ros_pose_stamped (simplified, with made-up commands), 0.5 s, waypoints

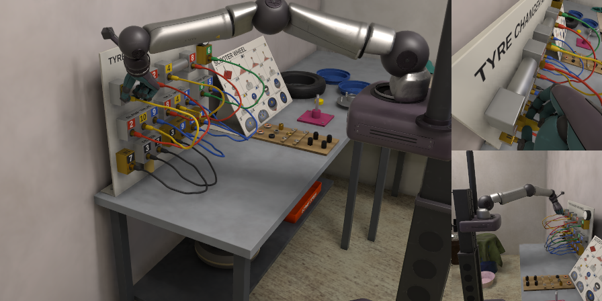R 711 293 1104, 42 16 -89, 0 -98 -17, 1, tips 16 35 105, 18 58 108, 7 45 62, -10 42 56, -22 42 51. Base. Camera -172 1310 1616, 44 -78 -45, -87 -50 1
pose: {position: {x: 0.7111, y: 0.2929, z: 1.1041}, orientation: {x: -0.973, y: 0.017, z: -0.215, w: 0.086}}
gripper: {position: 0.0014}
thumb: {thumb_x: 0.0162, thumb_y: 0.0354, thumb_z: 0.1052}
index: {index_x: 0.0183, index_y: 0.0583, index_z: 0.1078}
middle: {middle_x: 0.0066, middle_y: 0.0453, middle_z: 0.0624}
ring: {ring_x: -0.0099, ring_y: 0.0422, ring_z: 0.0561}
little: {little_x: -0.0219, little_y: 0.0418, little_z: 0.0506}
base: {forward: 0.0000, left: 0.0000, turn_left: 0.000}

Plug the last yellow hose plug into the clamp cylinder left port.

pose: {position: {x: 0.7076, y: 0.2921, z: 1.1035}, orientation: {x: -0.973, y: 0.013, z: -0.215, w: 0.087}}
gripper: {position: 0.0000}
thumb: {thumb_x: 0.0198, thumb_y: 0.0482, thumb_z: 0.0979}
index: {index_x: 0.0217, index_y: 0.0419, index_z: 0.0984}
middle: {middle_x: 0.0066, middle_y: 0.0445, middle_z: 0.0629}
ring: {ring_x: -0.0100, ring_y: 0.0421, ring_z: 0.0564}
little: {little_x: -0.0214, little_y: 0.0414, little_z: 0.0509}
base: {forward: 0.0010, left: 0.0003, turn_left: -0.001}
